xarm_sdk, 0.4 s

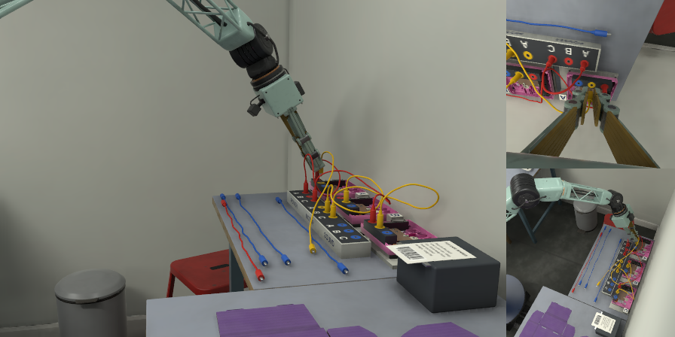R 963 637 108, 50 0 -87, 0 100 0, 10. Base. Camera 550 -659 385, 19 96 -21, 98 -19 0
arm.set_servo_cartesian([963.4, 636.5, 107.6, -179.9, 29.9, -179.7])
arm.set_gripper_position(50)
base.move(0.0, 0.0, 0.0)

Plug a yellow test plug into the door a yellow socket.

arm.set_servo_cartesian([963.8, 636.7, 84.9, -179.9, 30.1, -179.7])
arm.set_gripper_position(0)
base.move(-0.1, 0.1, 0.0)
